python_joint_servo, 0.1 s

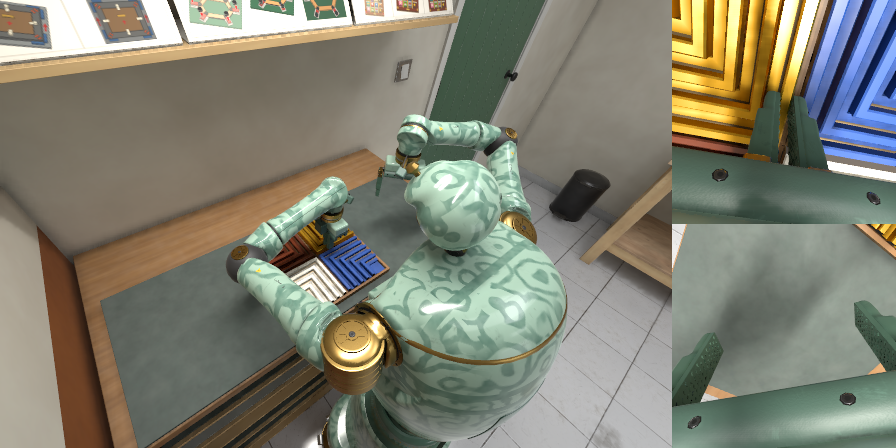R joints 125 51 -90 121 -109 120 75, 410 -205 188, 0 1 -100, 70 71 0, 110. L joints 92 15 -78 101 126 -126 39, 457 16 54, 1 0 -100, -100 -1 -1, 9. Torso joints 244. Base. Camera -29 414 773, 53 -46 -71, -60 -80 7
right.servo_j([2.187, 0.896, -1.578, 2.116, -1.898, 2.096, 1.305])
right.gripper.move(0.110)
left.servo_j([1.599, 0.263, -1.365, 1.768, 2.194, -2.196, 0.682])
left.gripper.move(0.009)
torso.move(0.244)
base.move(0.000, 0.000, 0.000)

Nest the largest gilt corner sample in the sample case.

left.servo_j([1.593, 0.263, -1.367, 1.769, 2.187, -2.193, 0.680])
left.gripper.move(0.019)
